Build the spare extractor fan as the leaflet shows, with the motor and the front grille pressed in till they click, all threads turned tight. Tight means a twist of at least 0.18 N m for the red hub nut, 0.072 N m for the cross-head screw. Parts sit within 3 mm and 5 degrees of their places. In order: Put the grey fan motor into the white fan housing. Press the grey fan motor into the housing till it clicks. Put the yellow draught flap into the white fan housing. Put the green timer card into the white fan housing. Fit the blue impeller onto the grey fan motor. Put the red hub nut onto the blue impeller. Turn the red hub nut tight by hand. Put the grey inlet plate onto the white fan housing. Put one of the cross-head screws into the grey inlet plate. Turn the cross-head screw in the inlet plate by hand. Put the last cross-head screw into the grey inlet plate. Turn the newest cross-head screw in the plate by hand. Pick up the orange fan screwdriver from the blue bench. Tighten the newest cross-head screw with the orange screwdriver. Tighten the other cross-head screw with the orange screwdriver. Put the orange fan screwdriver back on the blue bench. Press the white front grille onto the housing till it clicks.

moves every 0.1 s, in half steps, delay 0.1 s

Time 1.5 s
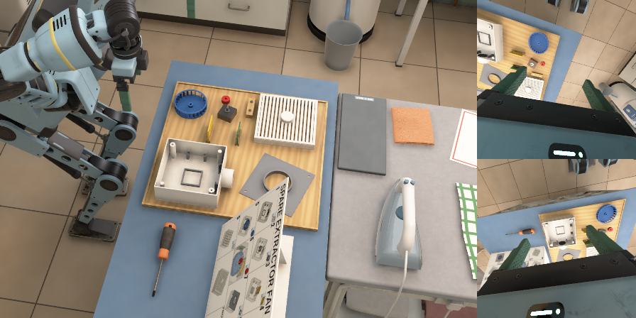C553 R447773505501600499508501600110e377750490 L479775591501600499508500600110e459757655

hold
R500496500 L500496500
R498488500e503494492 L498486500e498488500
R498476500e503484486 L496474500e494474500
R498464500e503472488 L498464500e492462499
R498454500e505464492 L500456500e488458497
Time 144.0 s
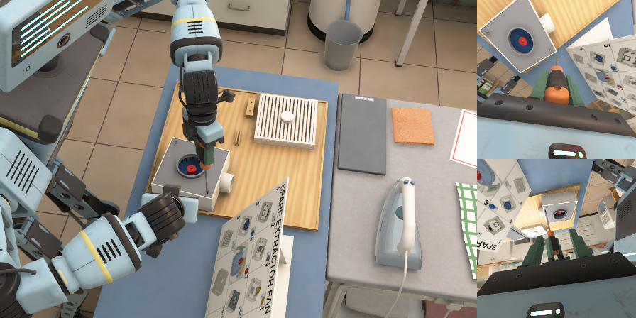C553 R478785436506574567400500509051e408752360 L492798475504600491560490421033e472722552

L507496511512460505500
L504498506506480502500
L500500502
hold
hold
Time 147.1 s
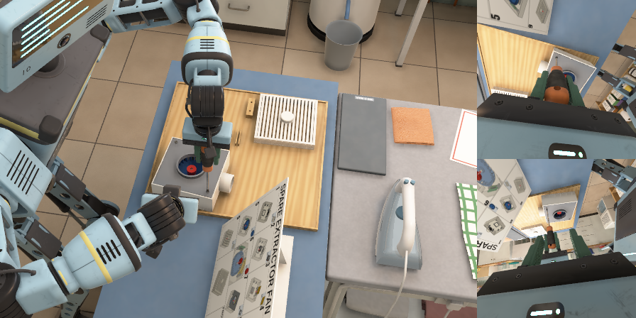C553 R478785436506574567400500509051e408752360 L493805478500600501401500513032e483744553

hold
L500504498498542502500
L502504500498584502500
L502504500498600502500
L502504500498600502500
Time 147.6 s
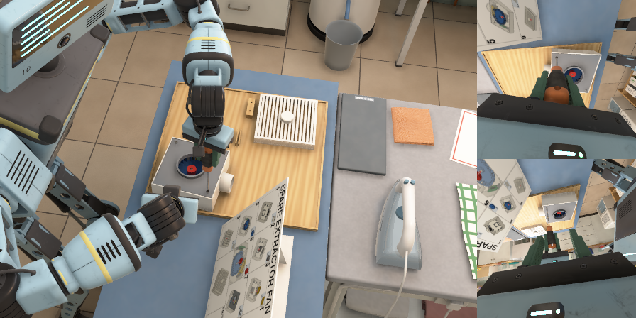C553 R478785436506574567400500509051e408752360 L493805478500600501414500551032e483746553

L502504498498602502500e504514504
Re498504498 L502504498498600502500
L500504498498600500500
L500504498498600500500
L500504498498600500500
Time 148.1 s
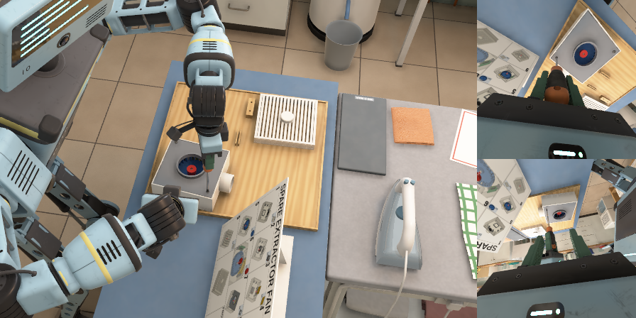C553 R478785436506574567400500509051e408753360 L493805478500600500490500599032e485750554

L500504498498602502500e504514504
L500504498498600500500
L500504498498592500500
L500504500498560500500
hold
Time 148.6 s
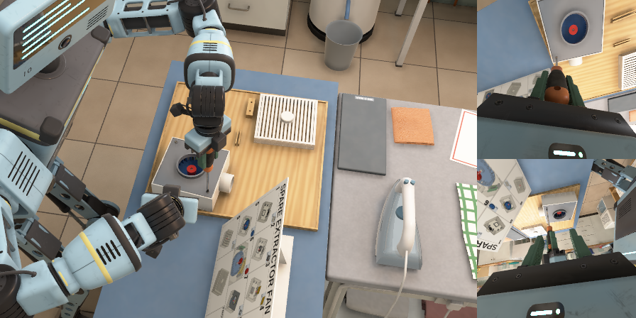C553 R478785436506574567400500509051e408754360 L493805477500600500570500571032e486754554

hold
hold
L500498498500500500500
L500492498500494500500
L502492498500452500500
L502494500500404500500e496482504
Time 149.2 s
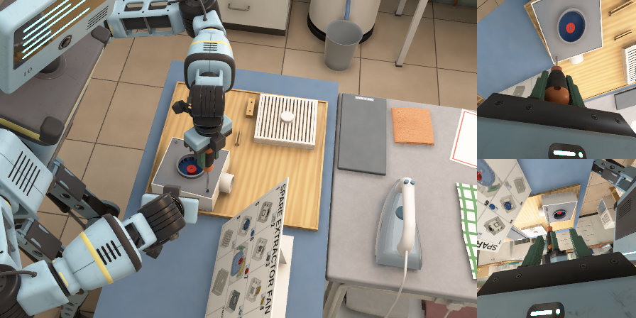C553 R478785436506574567400500509051e408754360 L493804477500600500573500569032e486754554

L500498502500382500500
L500498502500380500500
L500500500500380500500e494478500
L500500500500380500500
L500500500500380500500
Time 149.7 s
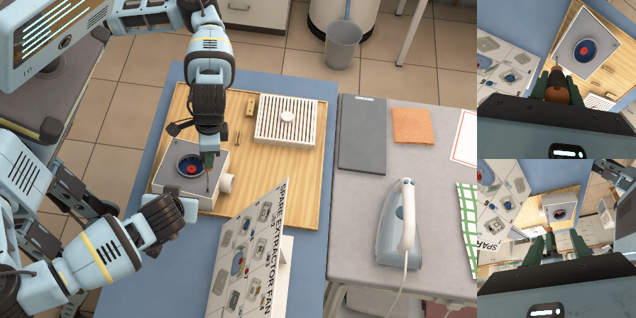C553 R478785436506574567400500509051e408753360 L493804478500600500480500598032e485750554

L500504502500380500500
Re500500500 L500498502500382500500e492476499
L500498502500382500500
L498498500500378500500
L498498500502380500500
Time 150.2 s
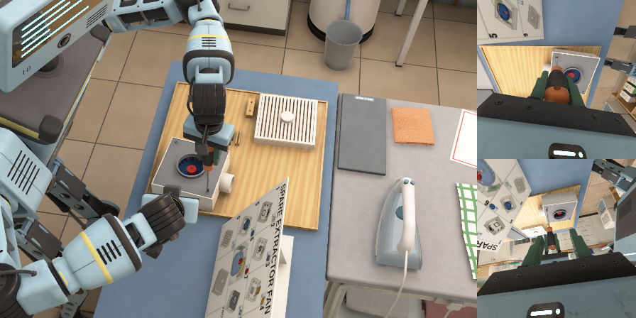C553 R478785436506574567400500509051e408753360 L493804478500600499403500525032e483744554

L500500500502380500500e488472495
L500500500500380500500
L498500500500380500500
L498500500500382500500
L500498500502380500500
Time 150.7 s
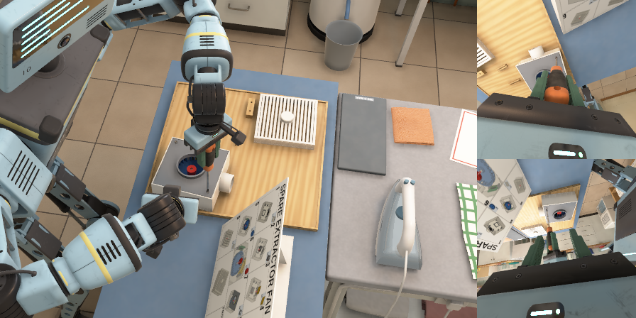C553 R478785436506574567400500509051e408753360 L493804478500600499436499423032e480738553

R500500500 L500500498502380500500e483468489
L500498498500378500500
L500500500500378498500
L500506500502380500500
L500512500502396500500
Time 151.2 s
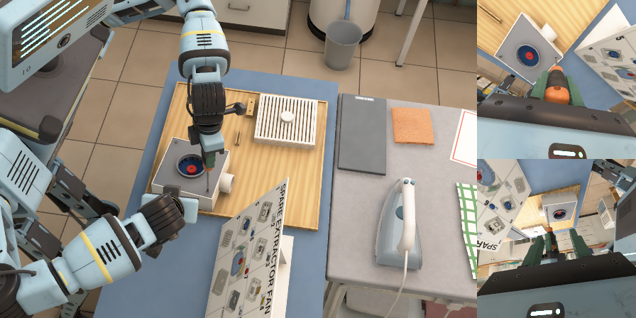C553 R478785436506574567400500509051e408753360 L493804478500600499541499409032e476730551

L500508500500480500500e497496492
L500506500500570500500e509514507
L500506500498612500500
L500506502498620500500
L500506500498624500500
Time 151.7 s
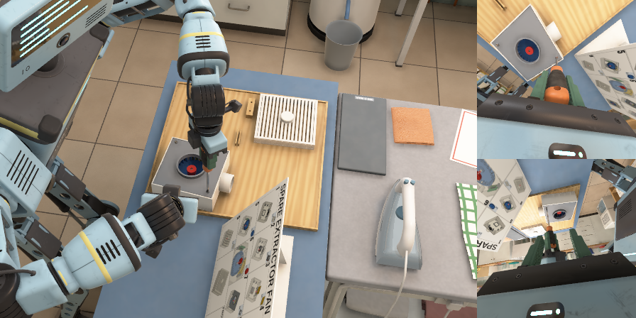C553 R478785436506574567400500509051e408752360 L493805478500600500539500408032e476730550

L502506500500624502500
L502506500500624502500e515532509
L502506500498624502500
L502506500498624500500
L502506500498622500500
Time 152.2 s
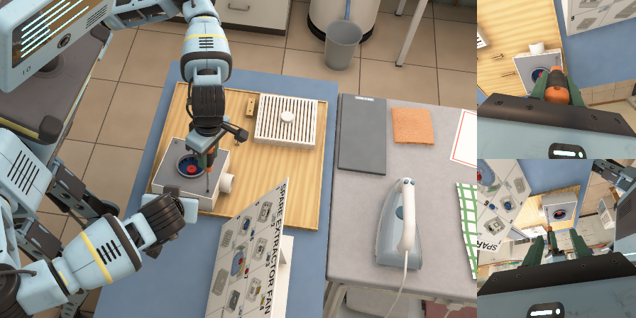C553 R478785436506574567400500509051e408753360 L493805478500600500433500426032e480738552

L502506500498622502500e509524507
L502506500498622502500
L500506500498624500500
L500506500498624500500
L502506498498622502500e508522503
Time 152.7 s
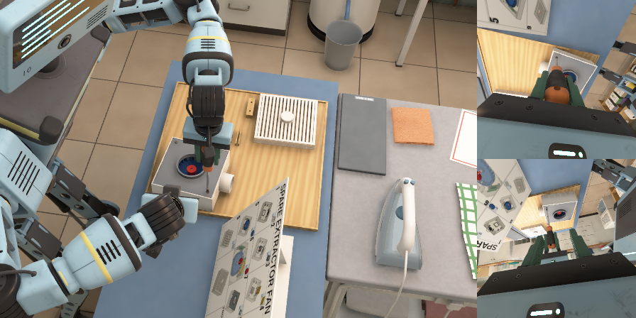C553 R478785436506574567400500509051e408753360 L493805478500600500404500527032e483745554

L502506498498624502500
L500506498498624502500
L500506498498622502500
L500506498498622502500e506522504
L500506498498624502500
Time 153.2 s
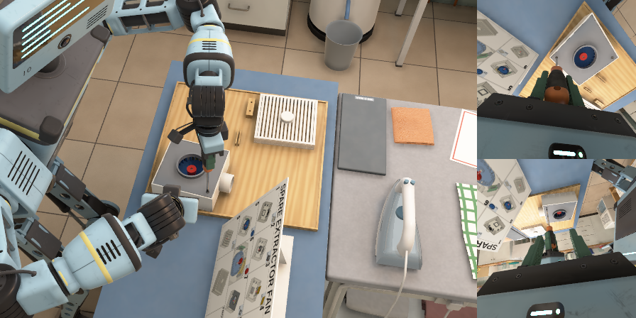C553 R478785436506574567400500509051e408753360 L493805478500600500482500598032e485750554

L500506498498624502500
L500506500498614502500
L500506500498574500500e502506504
hold
hold
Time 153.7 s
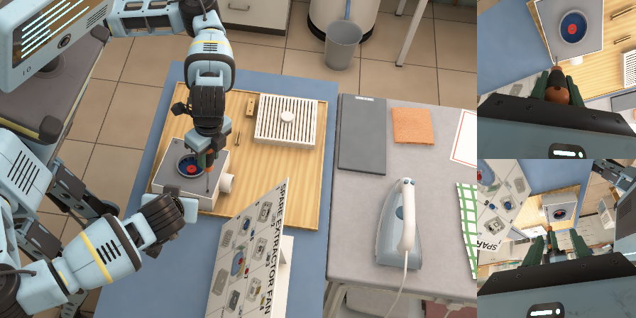C553 R478785436506574567400500509051e408753360 L493805478500600500571500570032e485754554

hold
L500500498500504502500
L500494500500496500500
L500492500498454500500
L500496500498408500500
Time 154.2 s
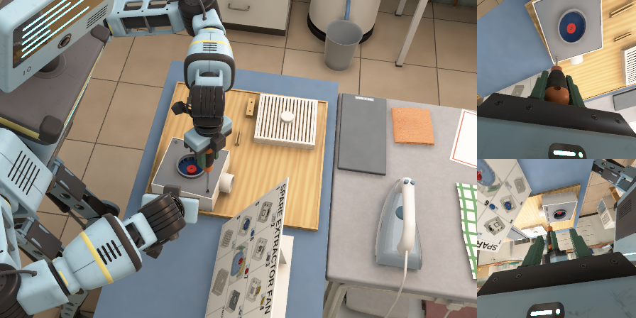C553 R478785436506574567400500509051e408753360 L493804477500600500569500573032e485753554

L502500502500386500500
L502500500502380500500
L502498500500378500500e494476500
L500500500500378500500
L500498502500380500500
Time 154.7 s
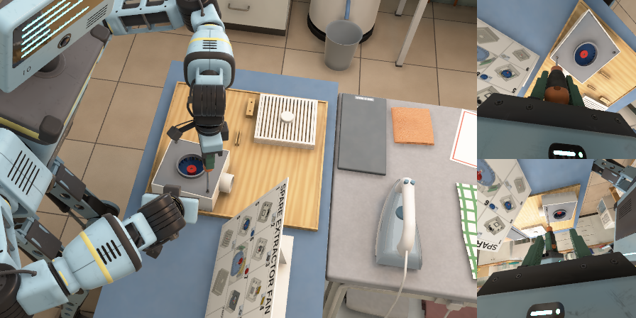C553 R478785436506574567400500509051e408753360 L493804477500600500469500595032e484749554

L498500502500380500500
L500500502500380500500e492478499
L500500502500380500500
L498498500500380500500
L498498500500378500500
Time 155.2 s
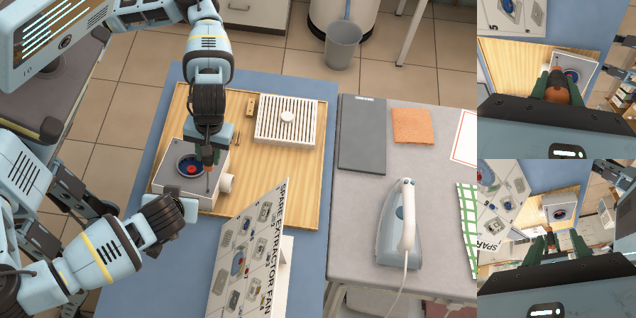C553 R478785436506574567400500509051e408753360 L493804478500600499401500514032e483744554

L500500500502380500500e489472491
L500500500502380500500
L500498500500380500500
L498500500500380500500
L498500500500380500500e487472489
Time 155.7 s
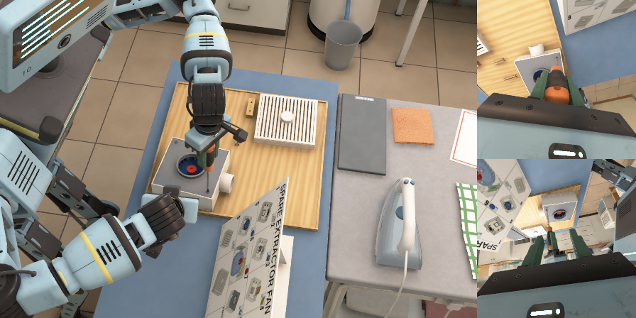C553 R478785436506574567400500509051e408753360 L493804478500600499445499416032e480738553

L500500498502380500500
L500498498502378500500
L500502500502380500500e481470486
L500506500500382500500
L500510500500396500500
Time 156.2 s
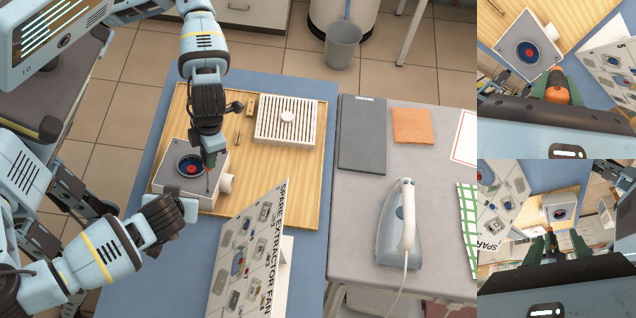C553 R478785436506574567400500509051e408753360 L493805478500600500551500414032e476730550

L500508500500478500500
L500508500500568500500
L500508500500612500500e519530512
L500508500498620500500e519530514
L500508500498624500500e519532514
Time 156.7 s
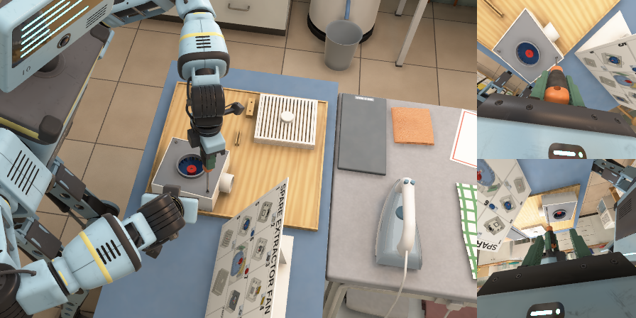C553 R478785436506574567400500509051e408753360 L493805477500600500528500404032e476730550

L502508500498622502500e519536512
L502508500498624502500e517534509
L502508500498622502500
L502508500498624500500
L502508500498624502500
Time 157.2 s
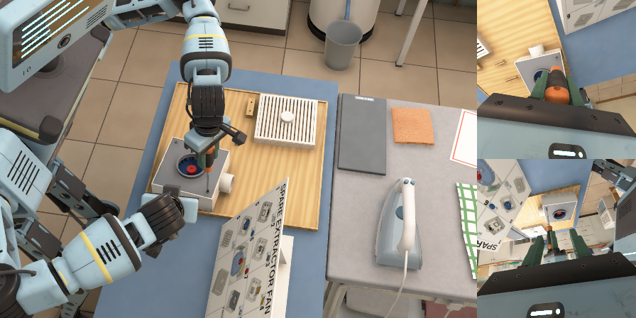C553 R478785436506574567400500509051e408753360 L493805478500600500426500433032e480738552

L502508500498624502500
L502508500498624502500e509524507
L500508500498622500500
L500508498498622500500
L502508498498622502500
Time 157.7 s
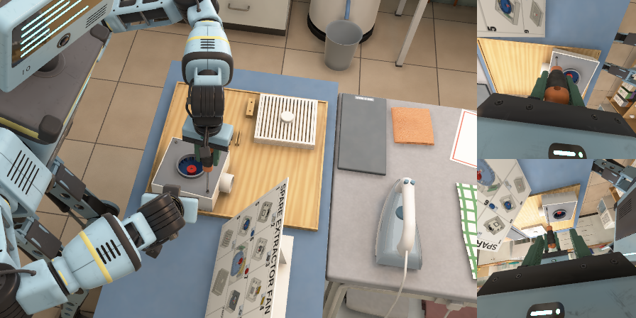C553 R478785436506574567400500509051e408753360 L493805478501600500407501537032e483744554

L502508498498624502500
L500508498498624502500e506520502
L500508498498622502500
L500508498498622502500
L500508498498622502500
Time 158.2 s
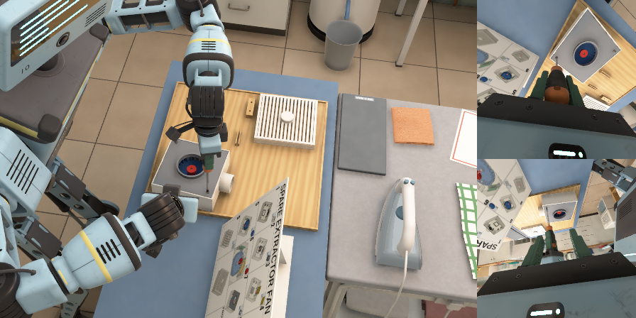C553 R478785436506574567400500509051e408752360 L493805478501600500493500600032e484749554

L500508498498624502500
L500508500498614502500
L500508500498574502500
L500508500498530502500
hold
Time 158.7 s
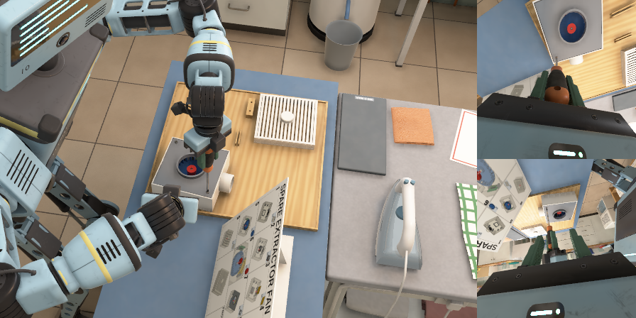C553 R478785436506574567400500509051e408752360 L493805478500600500572500569032e486754554

hold
L500500498e500496502
L500496498500494500500e498490500
L500494500500454500500e498490502
L500494500500408500500
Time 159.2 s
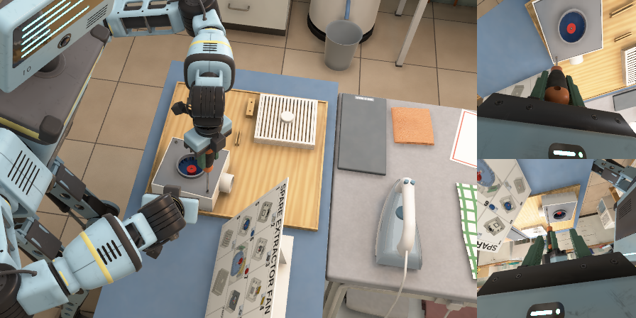C553 R478785436506574567400500509051e408753360 L493805477500600500569500573032e485753554

L502500502500384500500
L502500500500380500500e496482502
L500500502500380500500
L500498502500378500500
L500498502500380500500
